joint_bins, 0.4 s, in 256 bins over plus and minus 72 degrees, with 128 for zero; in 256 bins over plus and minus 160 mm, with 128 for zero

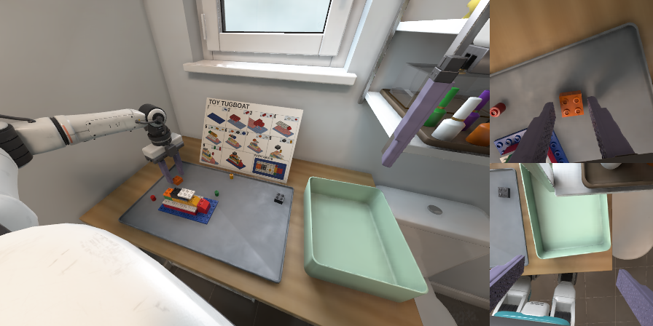R joints 136 25 -106 85 -50 98 -122, 426 -112 359, 0 0 -100, 0 -100 0, 128. L joints 85 83 -94 89 -90 81 -83, 401 535 42, 0 0 -100, 100 2 0, 46. Torso joints 373. Base. Head 31 40. Camera 143 44 512, 65 40 -64, 52 -85 0

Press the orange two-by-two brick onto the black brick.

128 128 128 128 128 128 128 255 125 127 127 127 128 123 128 91 128 128 128 128 128 128
